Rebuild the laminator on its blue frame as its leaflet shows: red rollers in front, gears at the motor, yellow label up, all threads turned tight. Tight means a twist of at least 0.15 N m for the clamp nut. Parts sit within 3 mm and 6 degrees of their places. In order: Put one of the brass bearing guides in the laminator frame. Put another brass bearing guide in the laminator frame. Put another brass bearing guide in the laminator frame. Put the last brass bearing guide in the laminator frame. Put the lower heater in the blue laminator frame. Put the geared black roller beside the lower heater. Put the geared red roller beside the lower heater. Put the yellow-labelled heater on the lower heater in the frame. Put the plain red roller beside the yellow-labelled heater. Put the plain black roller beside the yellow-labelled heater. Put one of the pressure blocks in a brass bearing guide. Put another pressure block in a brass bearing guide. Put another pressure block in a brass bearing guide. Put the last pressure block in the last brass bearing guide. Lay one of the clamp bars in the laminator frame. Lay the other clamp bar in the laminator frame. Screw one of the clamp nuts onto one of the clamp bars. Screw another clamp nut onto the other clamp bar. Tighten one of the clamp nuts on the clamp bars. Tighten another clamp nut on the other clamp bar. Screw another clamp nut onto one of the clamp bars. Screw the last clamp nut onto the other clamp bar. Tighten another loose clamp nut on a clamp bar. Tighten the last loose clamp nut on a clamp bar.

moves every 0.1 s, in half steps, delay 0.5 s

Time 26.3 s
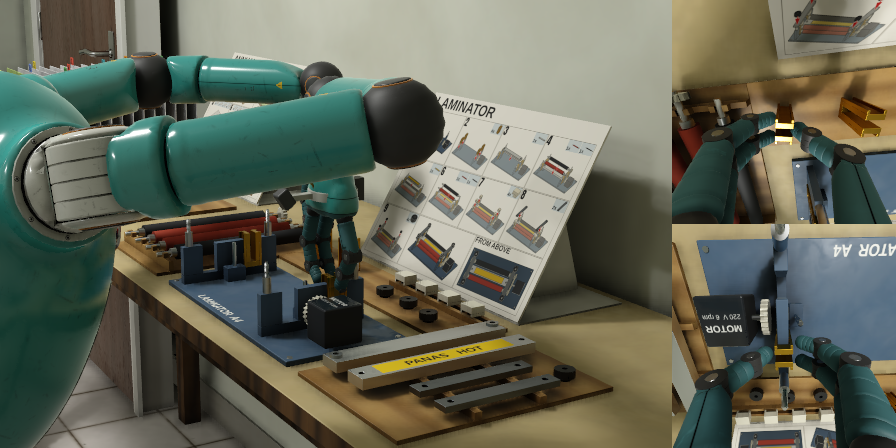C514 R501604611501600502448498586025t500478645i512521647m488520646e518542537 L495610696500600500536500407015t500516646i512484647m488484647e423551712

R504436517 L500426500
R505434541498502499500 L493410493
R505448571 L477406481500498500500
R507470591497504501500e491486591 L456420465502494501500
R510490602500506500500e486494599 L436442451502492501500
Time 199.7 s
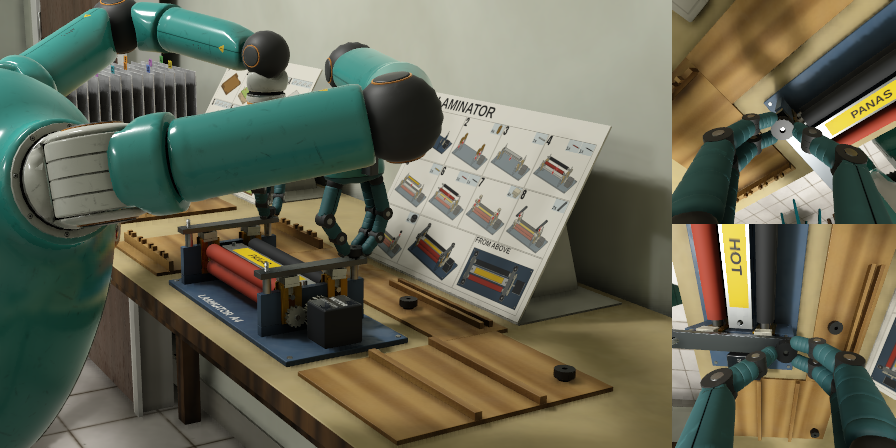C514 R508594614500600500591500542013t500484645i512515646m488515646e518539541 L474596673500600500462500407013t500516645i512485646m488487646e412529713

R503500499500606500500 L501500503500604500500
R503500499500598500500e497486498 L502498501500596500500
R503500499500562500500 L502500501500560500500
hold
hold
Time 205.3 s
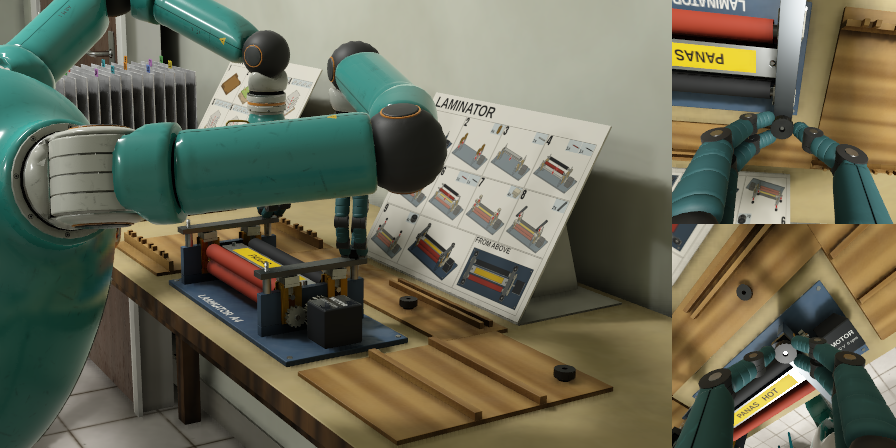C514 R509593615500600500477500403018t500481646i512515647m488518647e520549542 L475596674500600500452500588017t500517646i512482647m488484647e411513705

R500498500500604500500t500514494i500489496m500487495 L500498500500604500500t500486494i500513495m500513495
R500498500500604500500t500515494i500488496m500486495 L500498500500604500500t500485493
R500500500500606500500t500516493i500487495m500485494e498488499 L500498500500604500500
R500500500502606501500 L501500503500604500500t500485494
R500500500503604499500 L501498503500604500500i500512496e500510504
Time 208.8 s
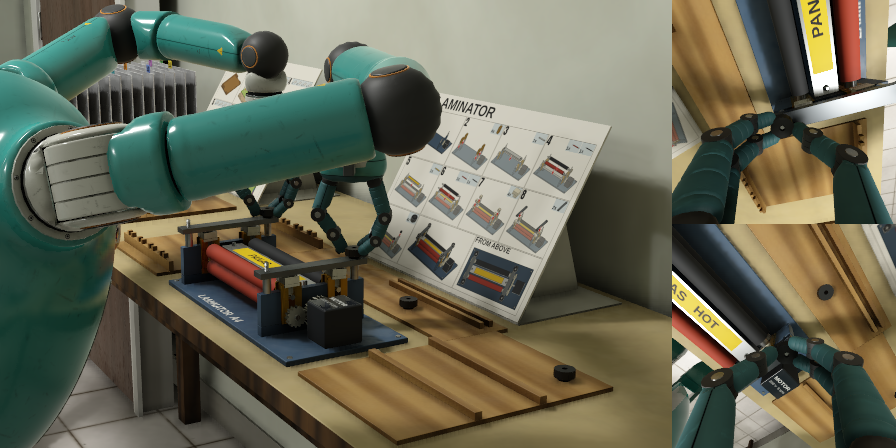C514 R508594615500600501599500487013t500485645i512513645m488517646e518539541 L474596674500600500401500488013t500516645i512483646m488489646e412532714

L500500493499528502500t500488495
L498500492499526502500
R501500498500500500500 L499500497500496500500
hold
hold
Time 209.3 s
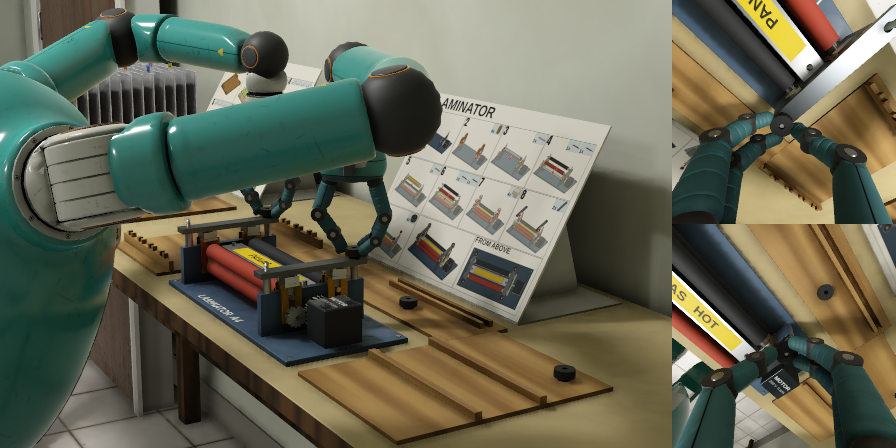C514 R508594615500600501599500486013t500484645i512513645m488517646e518539541 L474596675500600500405500532011t500515645i512481647m488492645e411534714

hold
L499500497
Rt500512495i500495498m500490497 Lt500491496i500512496m500501499
Rt500504498i500498499m500497499 Lt500497499i500504499m500501500
Rt500499500i500501500m500501500 Lt500501500i500499500m500499500
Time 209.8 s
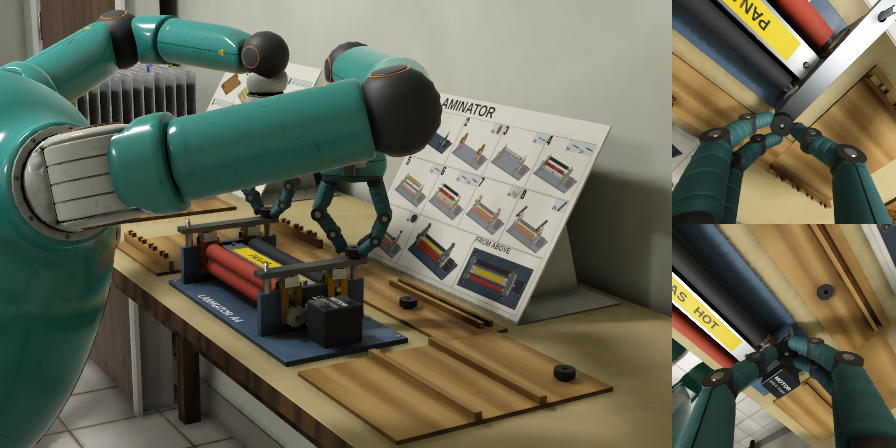C514 R508594615500600501599500486013t500484645i512513645m488517646e518539541 L475596675500600500407500538011t500515645i512481647m488491645e412534714

Rt500498500i500502500m500502500 Lt500502500i500498500m500498500
Rt500497500i500503500m500503500 Lt500503500i500497500m500496500
Rt500496500i500505500m500504500 Lt500504500i500496500m500495500
Rt500492500i500509501m500507500 Lt500508500i500493500m500485501
R498500499t500494500i500509501m500504500 Li500496500m500482501
Ri500506501 Li500499500m500484501
Li500502500m500495501
R500498500 L500496500m500501501
R500484500 L500482500i500501500
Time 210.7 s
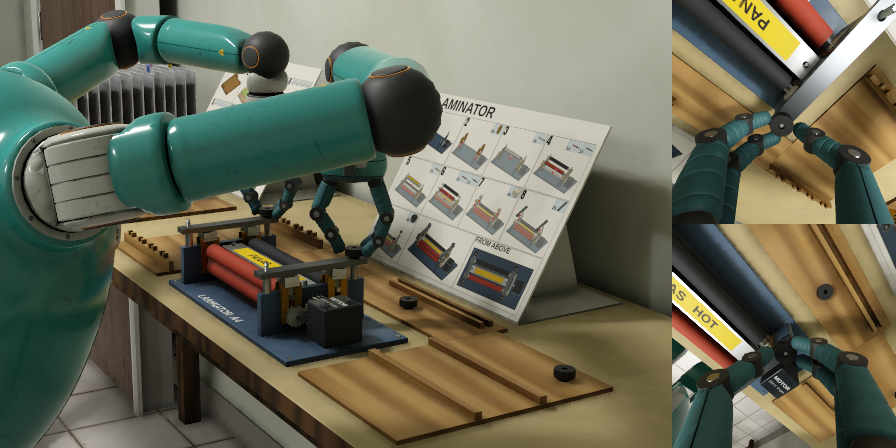C514 R508594615500600501599500486022t500480645i512517645m488521646e518539541 L475596675500600500407500538019t500519645i512477647m488488645e412535714

R504468498500496500500 L504468498500494500500t500500501
R522462483500476500500 L516462486500472500500
R544466464500450500500 L531466472500446500500
R560488448500432500500 L542484462501428498500e545480469
R565508444500422500500 L544504459500420500500e549486467
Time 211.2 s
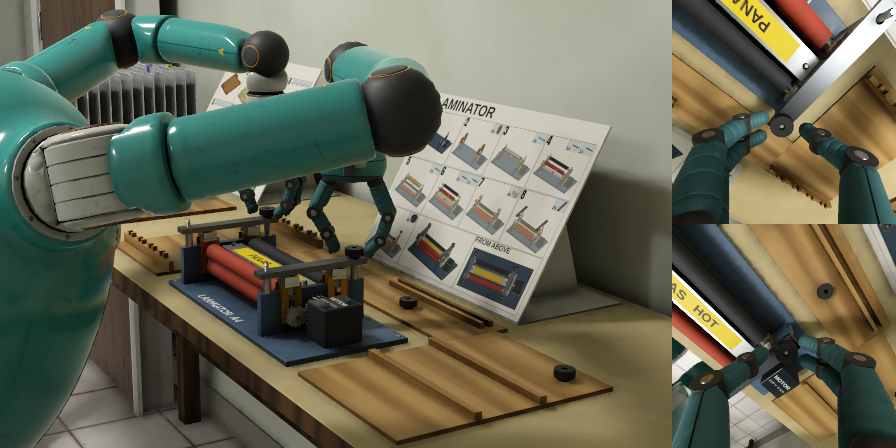C514 R508593615500600501599500486032t500475645i512524646m488524646e518539541 L474596675500600500407500538033t500525645i512475647m488474647e412534714

R564518446498416499500 L543514461500416500500e549492467
R560518448499414497500 L542514462500416500500e547494466
R558518451499414497500 L541514464501416498500e543494465
R557516450498414499500 L538514465501416498500e540496466
R555514452500416500500 L537512467501416498500e538496465
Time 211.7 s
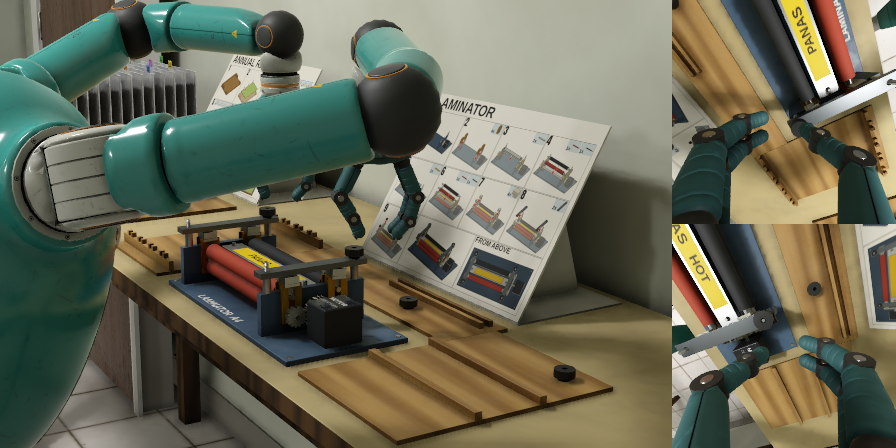C514 R518587606500600501597500526032t500475645i512524646m488524646e517538534 L482589668500600500400500495033t500525646i512475647m488475647e418530710

R554514454500416500500 L537512467500416500500e535498465
R554518454498414499500 L536512468500416500500e534498464
R554516454499414497500 L536510468501414498500e530492462
R554516454499414497500 L537512467501414498500
R557516450498416499500 L535514465501416498500
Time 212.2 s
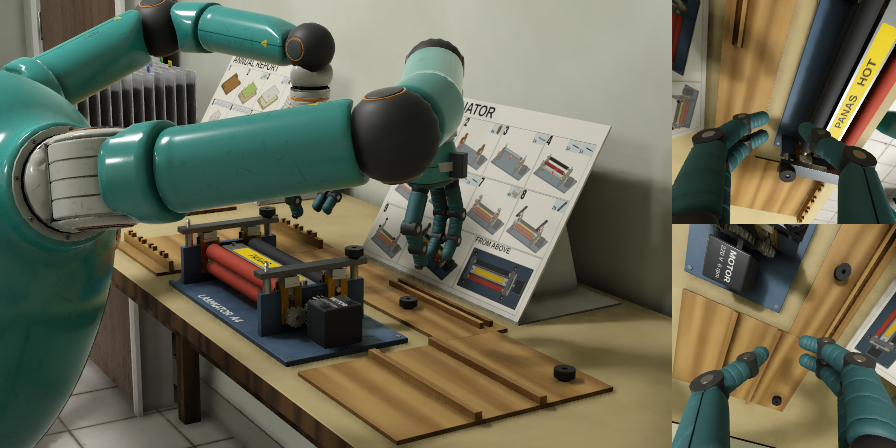C514 R534591592500600501548500588032t500475645i512524646m488524646e516542521 L493592659500600501433500425033t500525646i512476647m488475647e430528700

R558516451498416499500 L536514468501416498500
R559516450500414500500e496506488 L536512468499416497500
R561518446498414499500e498506492 L537512467498416499500
R564520446498416499500e499506497 L538512465500416500500
R559524450498424499500 L538512465501416498500
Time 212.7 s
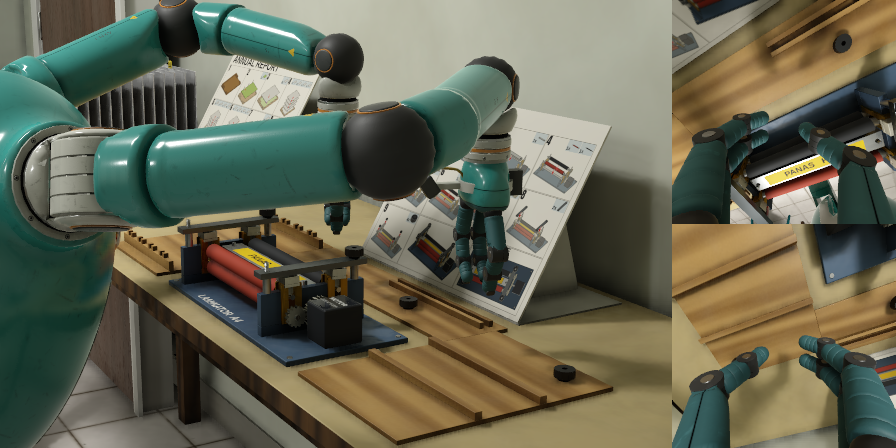C514 R549596579500600500471500596032t500475645i512524646m488524646e514545514 L503596649499600500507501400033t500525646i512476647m488475647e440527690

R550528458500438500500 L541514464501416498500
R529530476500460500500 L542516462500416500500
R510528492499480497500 L543516461500416500500
R501518498 L542522462500418500500
L538528465501426498500
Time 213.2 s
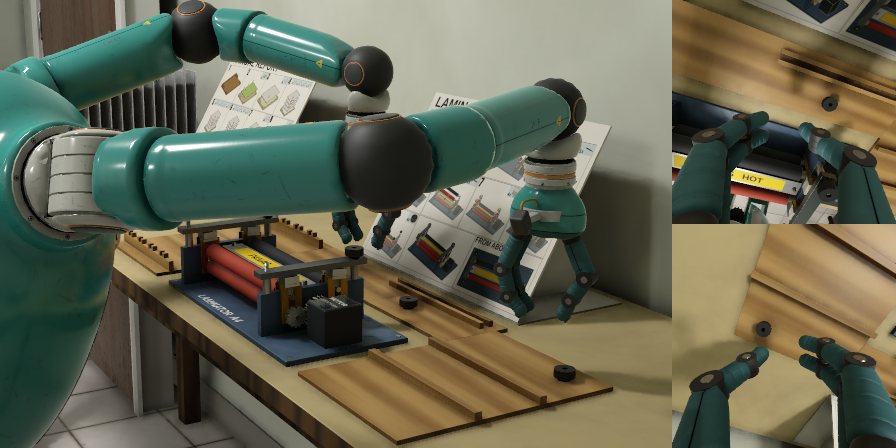C514 R567601564500600500409500542032t500474645i512524646m488524646e514548512 L514599639500600500581500441033t500525646i512476647m488475647e450529675

L524530477501450498500
L510526492500476500500
L502516501500492500500
hold
L500500500
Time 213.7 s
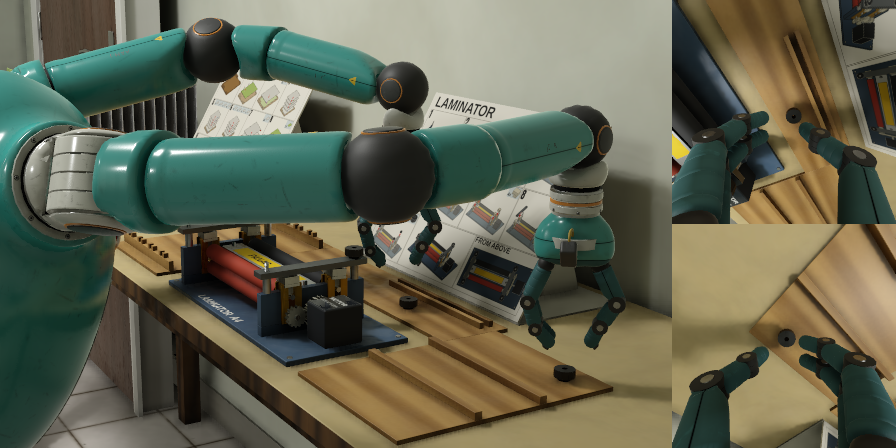C514 R571607560500600500403500524032t500474645i512524646m488524646e514550512 L525604630499600500600501508033t500525646i512476647m488475647e456534661

hold
L500500500
hold
hold
R497514501 L501514503
R494528499 L502528504
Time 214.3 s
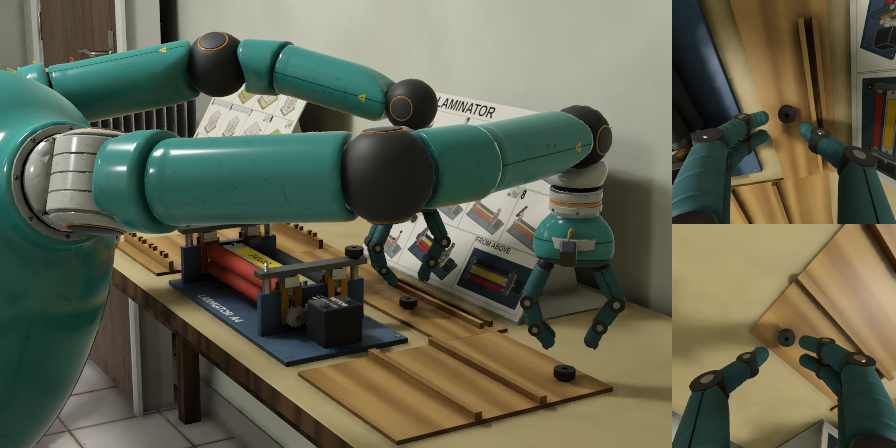C514 R571607560500600500403500524032t500474645i512524646m488524646e514550512 L527609628500600500597500525033t500525646i512476647m488475647e459539655

R494538499 L503536502
R498538499502502501500 L502536501
R498532499 L500530500
R500520500 L500520500
R499510502 L500510500
hold
R500500500
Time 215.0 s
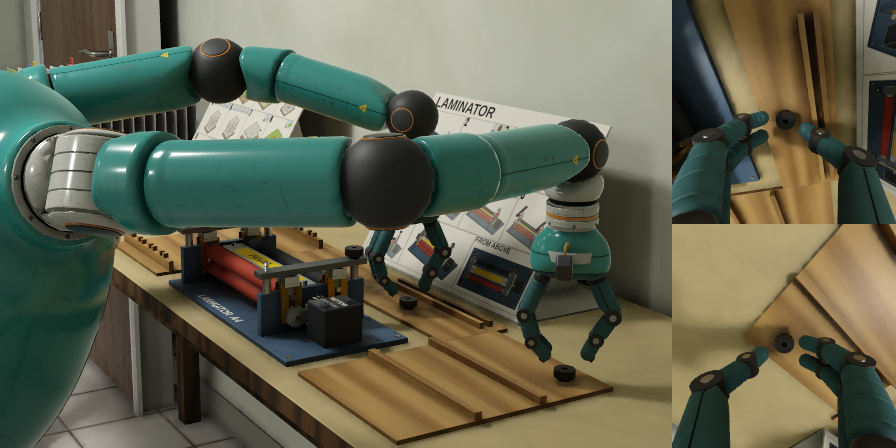C514 R570613560500600500403500524032t500474645i512524646m488524646e514553511 L527615629500600500597500524033t500525646i512476647m488475647e459543656

hold
Rt500504500i500496500m500496500 Lt500495500i500505500m500505500
Ri500495500 Lt500494500m500506500
Rt500505500m500495500 Lt500494500i500506500m500506500
Rt500504500i500495500m500495500 Lt500494500i500506500m500506500
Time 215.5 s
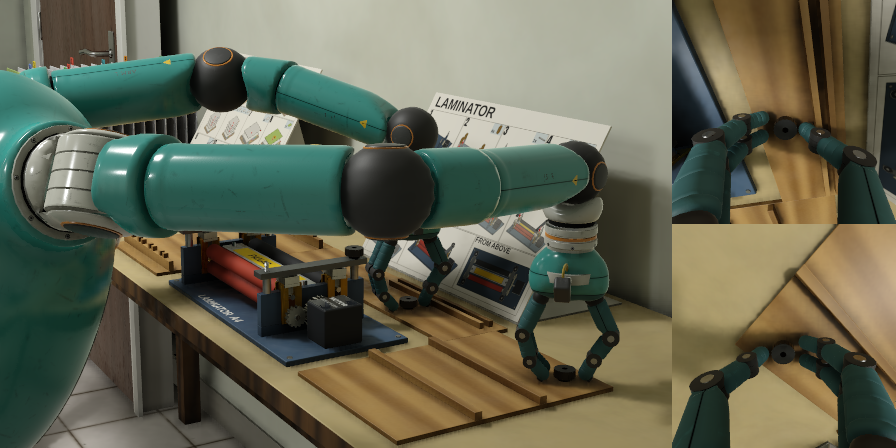C514 R570617560500600500403500525032t500474645i512524646m488524646e514554511 L527618629500600500597500524033t500525646i512476647m488475647e460544656

Rt500504500i500495500m500496500 Lt500497499i500502499m500503499
Rt500501500i500499500m500500501 Lt500492497i500506498m500507498
Rt500506498i500496499m500496499 Lt500491497i500506498m500507498
Rt500512496i500491497m500491497 Li500506498
R500498500 L500498500m500507498
R500484500t500509497i500491497 L500486500
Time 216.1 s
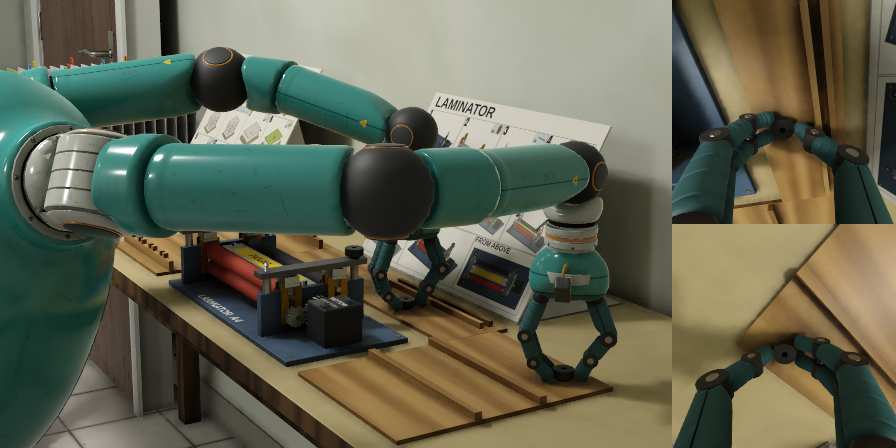C514 R570617560500600500403500525021t500480645i512519647m488519646e514554511 L527618629500600500597500524019t500518646i512482647m488482647e460544656

R500466500t500507498i500493498 L500468500t500494498i500504499m500506498
R496438502t500506498i500494498m500494498 L497442501t500495498i500503499m500505498e493460503
R487418506500496500500t500506498i500495498e499484497 L491422504500496500500t500496498e486444508
R464414516500484500500t500506498i500496499m500495499 L469416512500482500500
R438430525497470501500 L445426520500468500500i500502500
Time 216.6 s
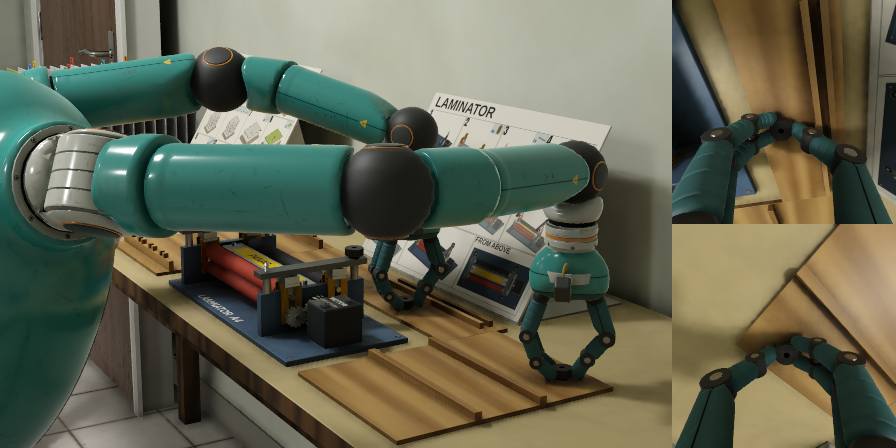C514 R570616560500600500403500525014t500484644i512516646m488516646e514554511 L527617629500600500597500524014t500516645i512484646m488484647e459544656

R417446536499462502500 L426442529500460500500
R405466540499458502500t500505498m500495498 L416462533499456502500t500494498i500503499m500506498
R402482541499454502500e487468487 L416478533499454502500i500503499
R399490541501452503500e491470495 L417488531499452502500
R399490541501452503500e497486501 L417492531499452502500
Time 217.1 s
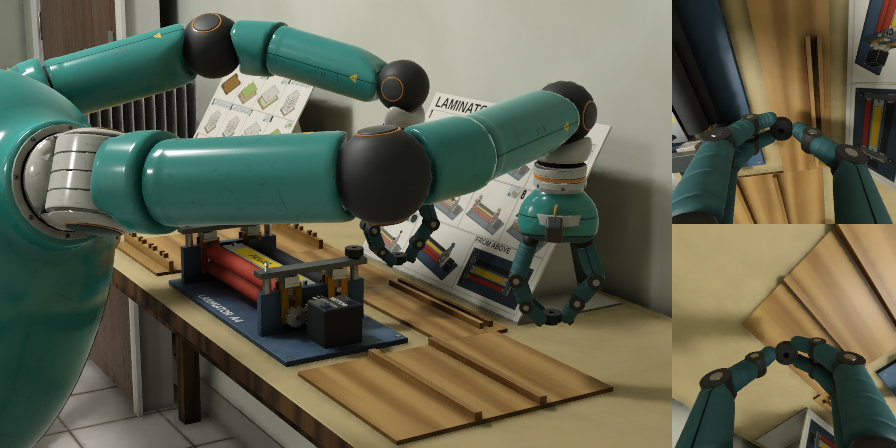C514 R564598562500600500401500517015t500484645i512515646m488516646e513550510 L523600631500600500594500533014t500516645i512485646m488484646e456532659

R402492541500452504500e504496509 L420494531499454502500
R404492542500450504500e507492519 L423492530499454502500
R404494542499450502500t500504499i500498499m500496499 L423494530499454502500e442482549
R404492542499452502500t500505498m500495498 L423492530499454502500t500496499i500501500m500505498e443498559
R402490541500452504500t500504498 L422492532499454502500t500497500i500499501m500504499e442510563
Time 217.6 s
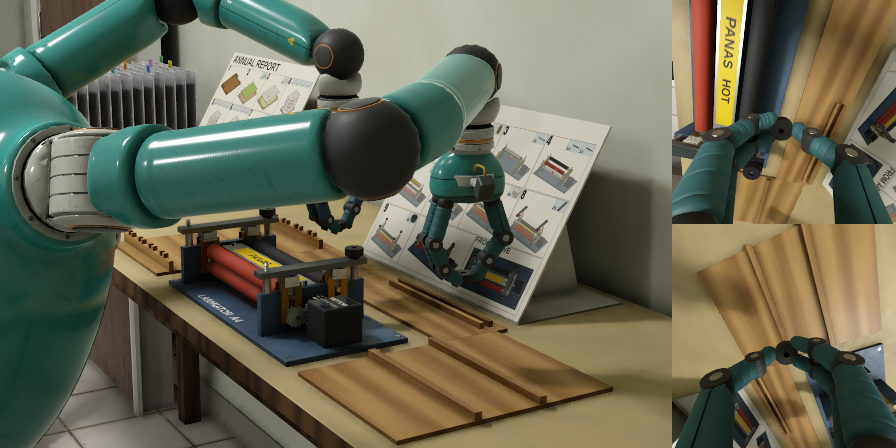C514 R535591574500600499405500470014t500484645i512515646m488516646e510543506 L498592640501600499569500573014t500516645i512485646m488484646e438512679

R401490542500452504500t500505498 L422492532499452502500e437510560
R399492541501454503500i500497499m500494498 L416494533499452502500t500497499e433518560
R399492541501456503500 L413492534499454502500t500498499m500503499e424514554
R402492541499458502500i500498499 L413492534501456503500e422518550
R414492536499466502500i500499500m500495499 L423494530501464503500t500499499e428518540
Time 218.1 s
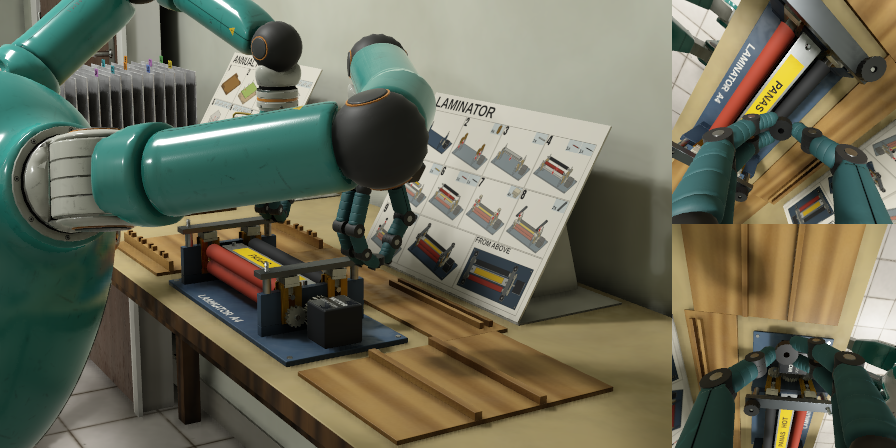C514 R512589585500600498425499434014t500484645i512514646m488516646e512541511 L479590647501600498536501593014t500516645i512486646m488484646e425507690

R431498528501474503500 L438498525499472502500
R459508517501484503500m500495498 L463508515499482502500i500500499m500502499
R481518507499492502500 L482518506501490503500t500497499m500503499
R494514501t500504499m500494498 L494514501t500496499i500502499m500504499
Lt500494498i500503499m500505498
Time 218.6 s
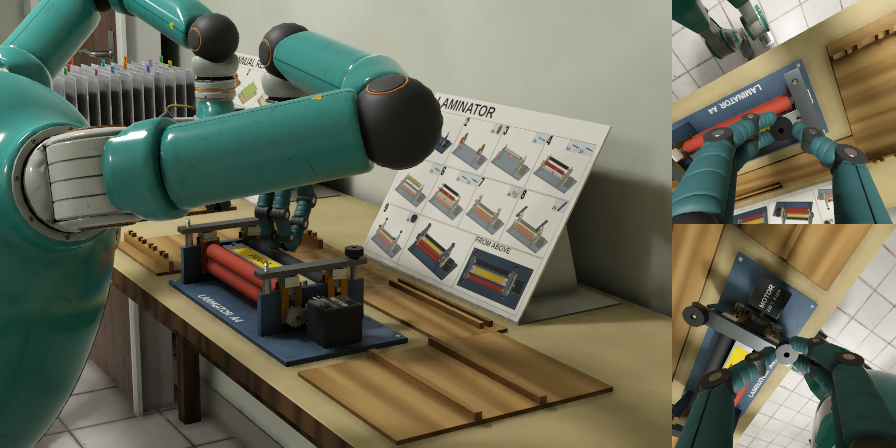C514 R483586597500600497461497408014t500484644i512513645m488516646e518540534 L454588656501600498491503600015t500516645i512484647m488483647e401512708

R500500500502500501500 Lt500493498i500504499m500506498
Lt500494498
hold
Rm500496499
Lt500495498
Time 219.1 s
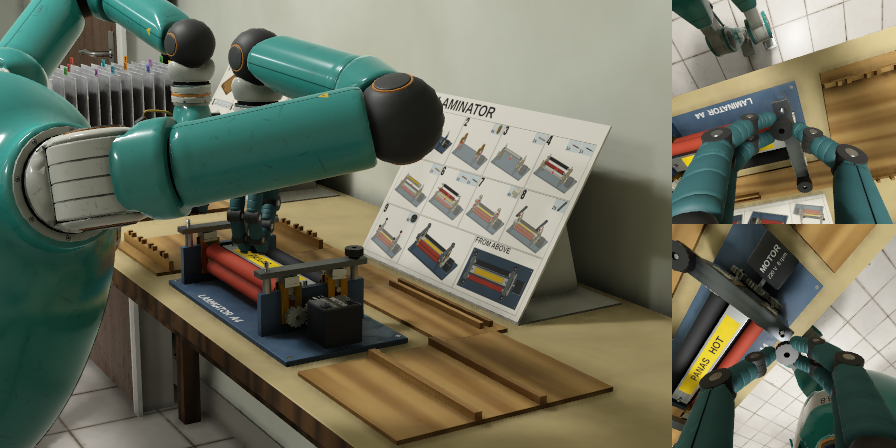C514 R477589599499600497468497405014t500484645i512514646m488516646e518541540 L448590658500600497482503598015t500516645i512484646m488484646e396514710

Rt500504499 Li500503499
hold
hold
R503502499 L498500499
R506504499501500498500i500498499 L496502500
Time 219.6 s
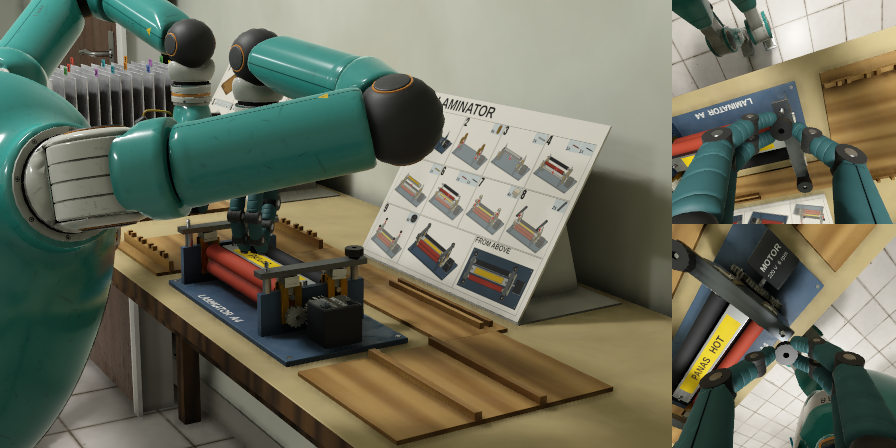C514 R477589599499600498469497405015t500483645i512515646m488516646e518541539 L448590658500600497482503598015t500516645i512484646m488484646e397514710

R508506498m500497499 L492504497
R510506499503500499500t500503499 L492504497503498499500
R510506499503500499500 L492504497
R508506498504500498500 L490504496
R508506498 L491504499
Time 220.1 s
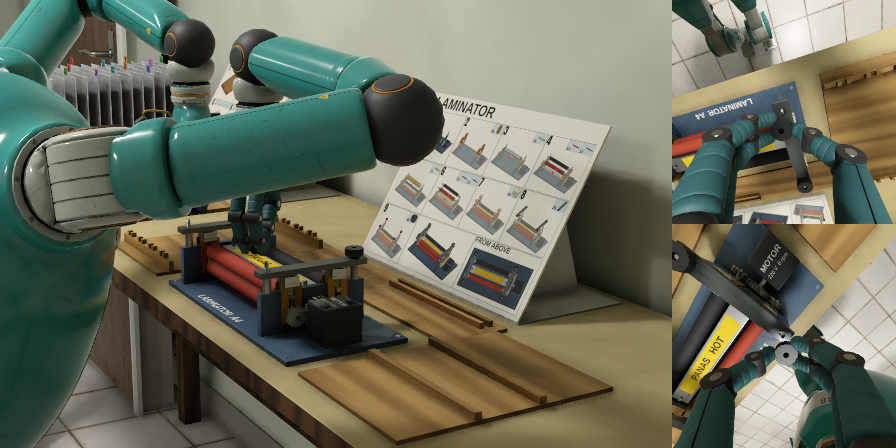C514 R477589599499600498468497405015t500483645i512515646m488516646e518541539 L448590658500600497482503598015t500516645i512484646m488484646e397514710

R504506500 L496506500
R502508501 L500508500502500501500
R497508501 L503508499
R497508501 L503506499
R497508501 L502508501
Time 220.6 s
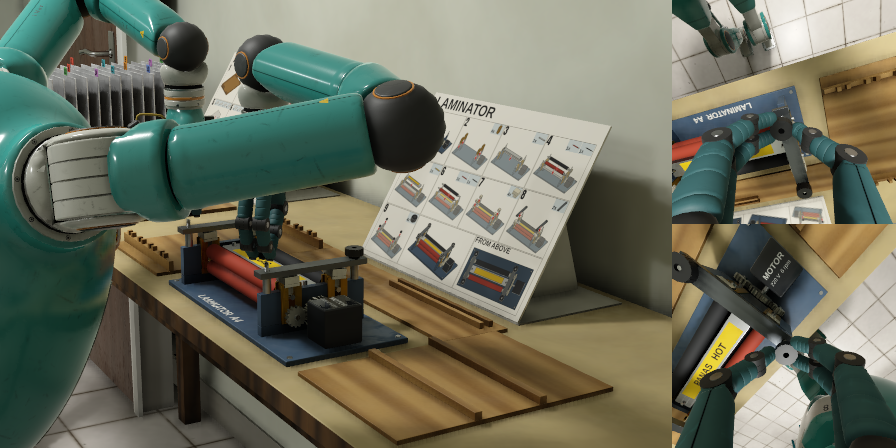C514 R480590599500600500468500405015t500483645i512515646m488516646e519542536 L446592657501600499481501598015t500516645i512484646m488484646e396514710

R500510500 L499510502
R500510500 L498510499
R500508500t500505499m500496499 L500508500
R500500500t500506498i500497499 L500500500
Rm500495498
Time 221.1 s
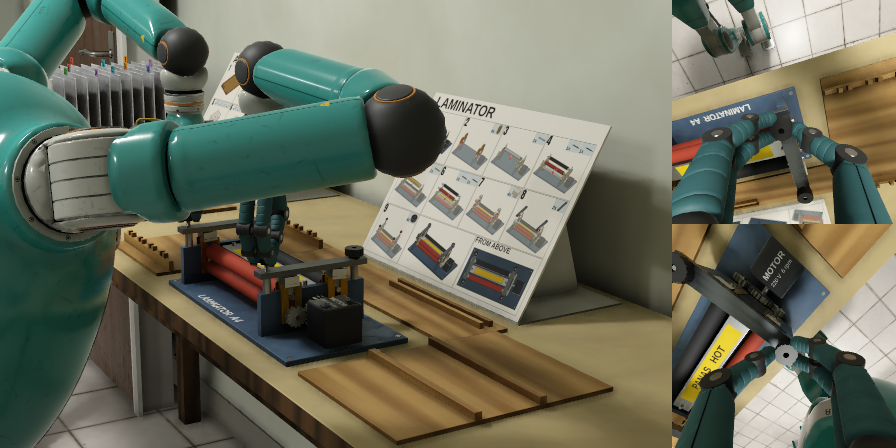C514 R480593599500600500468500405015t500483645i512515646m488516646e519544536 L446594657500600499481501598015t500516645i512484646m488484646e397514710

hold
Ri500496499
hold
hold
R500500500500504500500 L499500502500504500500
R500500500500522500500t500511496i500493498m500492498 L499500502500522500500t500490496i500507498m500509497
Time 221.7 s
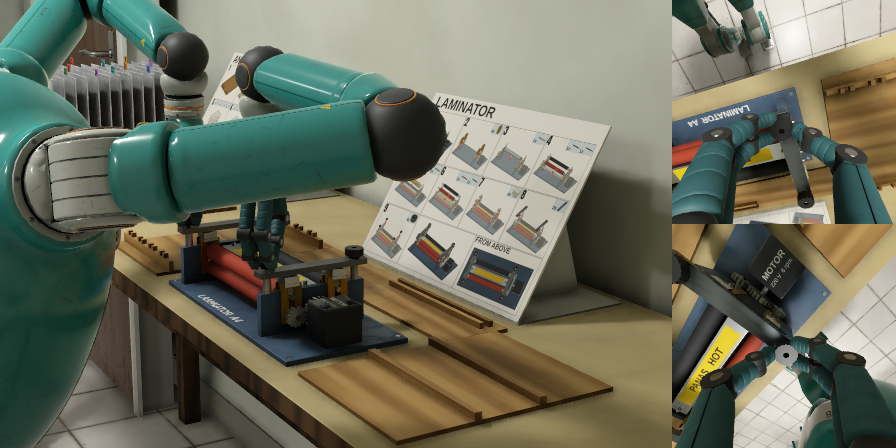C514 R480594599500600500468500405015t500483645i512515646m488516646e519544536 L446595657500600499481501598015t500516645i512484646m488484646e398515710

R500500500500544500500t500516492i500489496m500487495 L502500501500546500500t500484493i500512496m500513495
R500500500500574500500t500517492 L502500501500572500500t500484493m500514495
R501500498500598500500t500516493 L502498501501592498500e502510504
R501500498500608500500t500513495i500491497m500489496 L502498501501602498500
R501500498500608500500t500511496i500492498m500490497e495480492 L503500499500604500500e502508504
R499500497500610500500t500513494i500491497m500489496 L503500499500604500500t500486494
R499500497500610500500t500515493i500489496m500488495 L501500498500602500500
R501502498500608500500t500516493m500487495 L501500498500602500500e504510505
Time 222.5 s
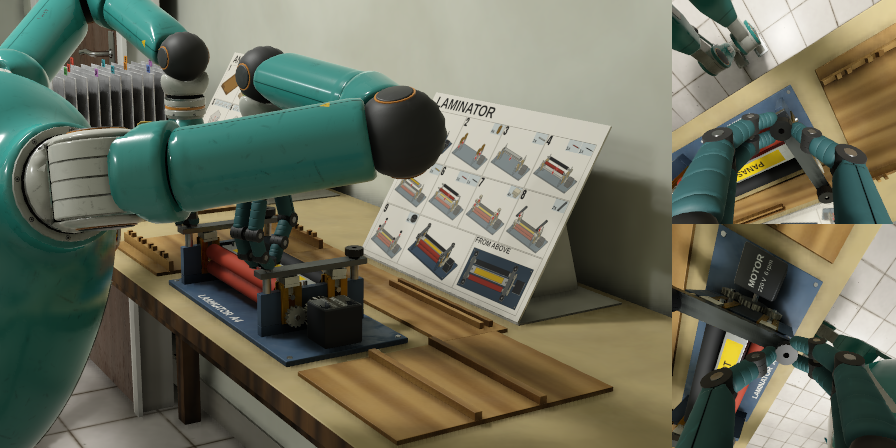C514 R480594599500600500439500421013t500485645i512515646m488515646e519544536 L446595657500600499514501599013t500515645i512485646m488484646e398516711

R498502499500610500500 L501500498500604500500
R498500499500610500500e494480499 L501500498500604500500
R498502499500610500500 L501500498500604500500
R498502499500610500500 L500500500501604498500e504508500
R498500499500608500500 L500500500501604498500
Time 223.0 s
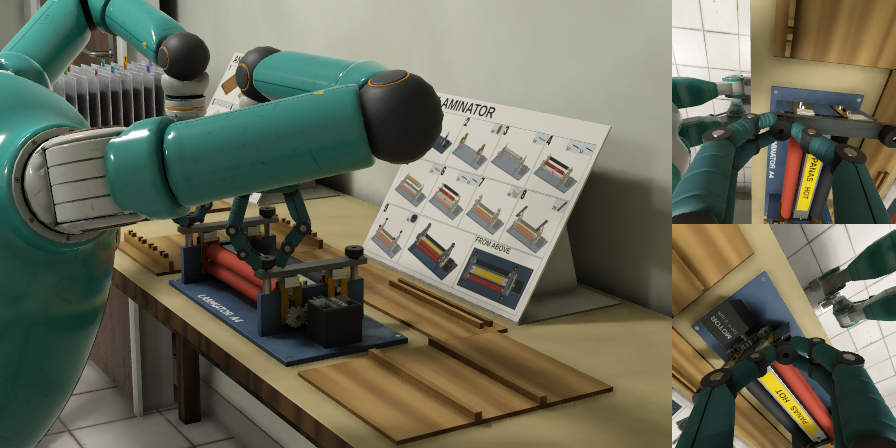C514 R480594598500600500402500520013t500484645i512514646m488515646e517538534 L447595657501600499593500537013t500515645i512485646m488484646e399520713

R498502499500608500500 L500500500500604500500t500486494i500509496m500512495
R500502500500610500500e495482497 L500500500500604500500e503510502
R500502500500610500500 L500500500500602500500i500509497m500512496
R500502500500610500500 L500500500500602500500e501506503
R500502500500610500500 L500500500500604500500
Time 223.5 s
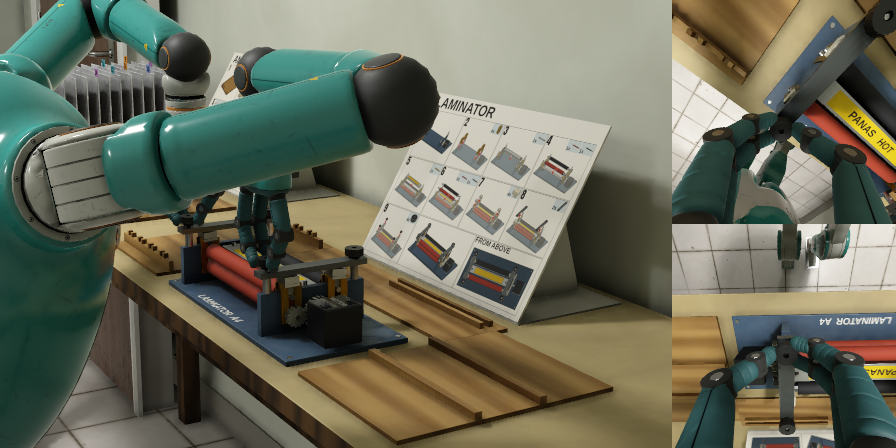C514 R480594598501600500457500590013t500484645i512514646m488515646e516535533 L447595657500600499588499452013t500515645i512485646m488485646e400522714

R500502500500610500500 L498500499500604500500
R500502500500610500500e493482500 L499500502500604500500e500510504
R502502501500608500500 L499500502500604500500
R502502501500608500500 L499500502500604500500
R502502501499610502500 L499500502500602500500e498508503
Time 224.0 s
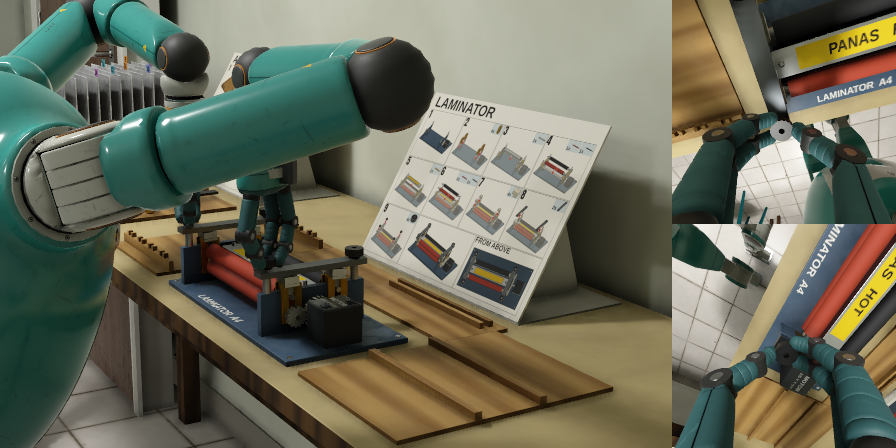C514 R479594598501600501555499583013t500485645i512514646m488515646e515531533 L446595656500600499510499400013t500515645i512485646m488485646e401525715

R503502499499610502500e494484499 L499500502500602500500
R503502499500602500500 L499500502500604500500t500487495m500511496
R503502499500564500500 L501502503500604500500
R501502498500524500500 L501502503500604500500e497510505
L501500503500604500500
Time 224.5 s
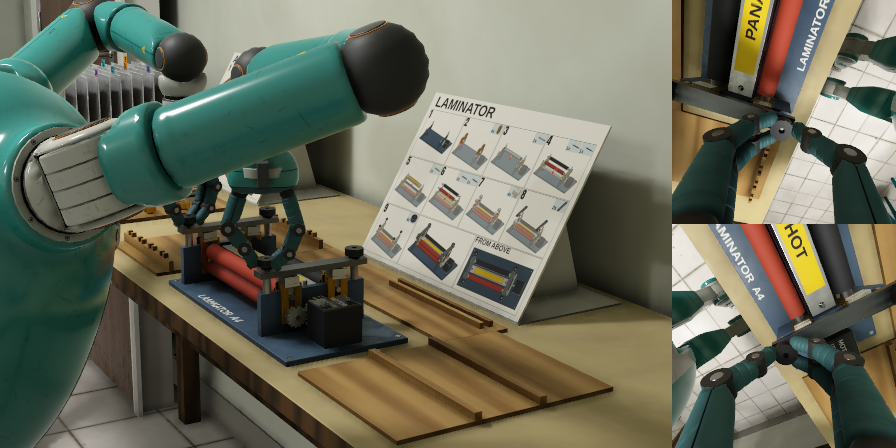C514 R479594599501600501600499497013t500484645i512514646m488515646e514527533 L446595656500600500423500436013t500515645i512485646m488485646e401529716

L501500503500596500500
L502502501502560501500
L500502500502522501500
Lt500488495i500509497
Rm500489496 Lm500510496
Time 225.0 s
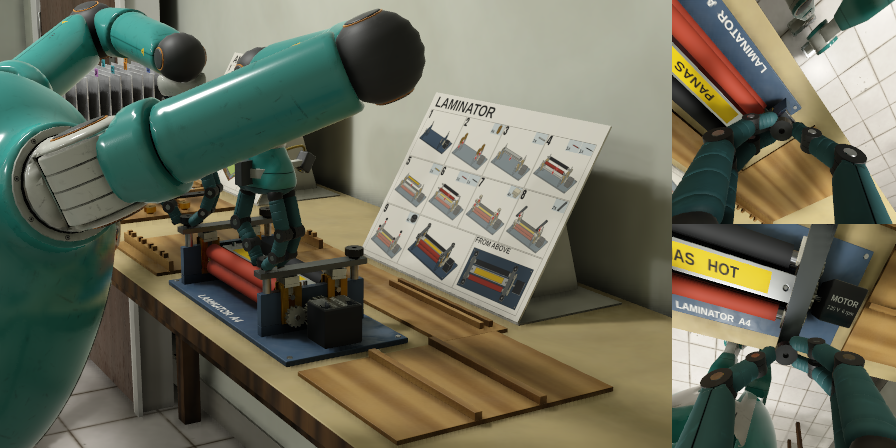C514 R479594599500600500574500432013t500484645i512514646m488515646e513524533 L445595657501600499407501537013t500515645i512485646m488485646e401532717

R500500500500500500500
hold
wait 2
R501502498500496500500t500513494i500491497m500490496 L500500500500496500500t500490496i500507498m500509497
R501502498500490500500t500506498i500496499m500496499 L500500500500492500500t500496499i500503499m500504499
R501502498500478500500t500499500i500501500m500501500 L500502500500478500500t500501500i500499500m500499500
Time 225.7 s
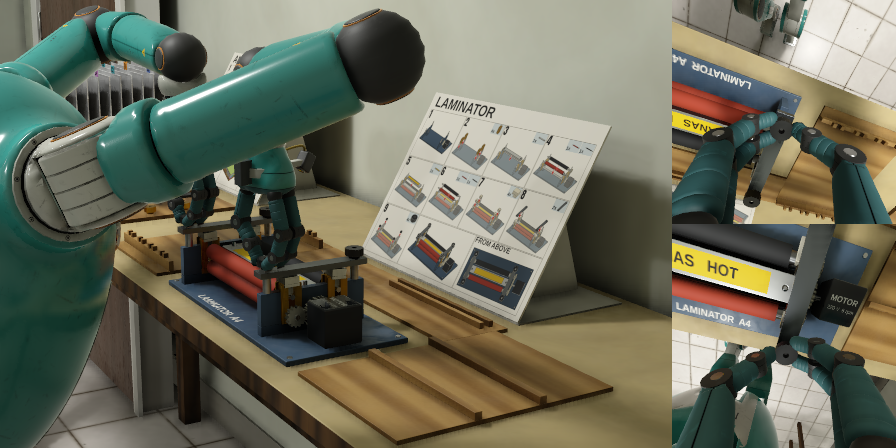C514 R479594599501600500573500432013t500484645i512514646m488515646e513524533 L446595657501600500426501568013t500515645i512485646m488485646e402533718

R499502497500460500500t500498500i500502500m500502500 L500502500500462500500t500502500i500498500m500498500
R499502497500432500500t500498500i500503500m500504500 L501502498500434500500t500503500i500497500m500497500
R499502497500406500500t500497500i500504500m500504500 L501500498500408500500t500504500i500496500m500496500e499488497
R501502498500394500500t500495500i500506500m500506500 L503500499500394500500t500506500i500494500m500495500
R501500498500392500500t500495500e503510499 L501500498500392500500t500505500
R500500500500394500500t500497500m500503501 L501500498500394500500i500497500e498486496
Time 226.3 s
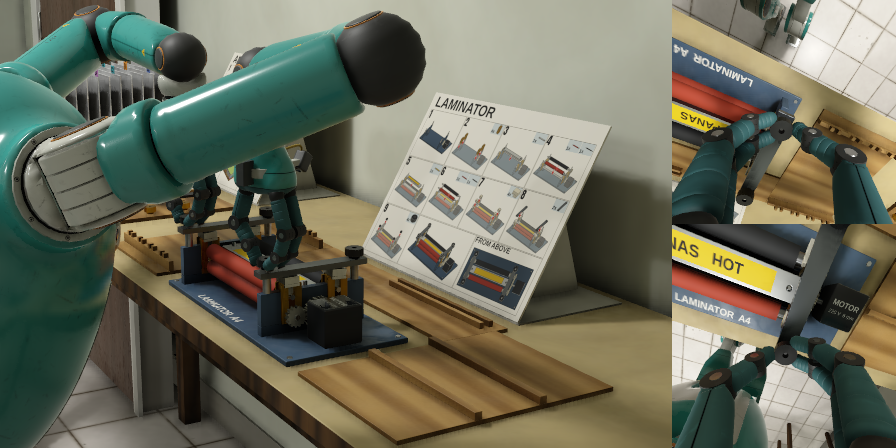C514 R479594599501600501581500442016t500482645i512515646m488516646e513525533 L445595657501600499419501558016t500517645i512484646m488483647e402533718

R500498500500394500500 L501500498498394499500
R500500500500392500500 L501500498498392499500
R502500501500392500500 L500500500500392500500e498488496
R503500499500392500500 L500498500500394500500
R501500498500392500500e503514502 L501500498500394500500
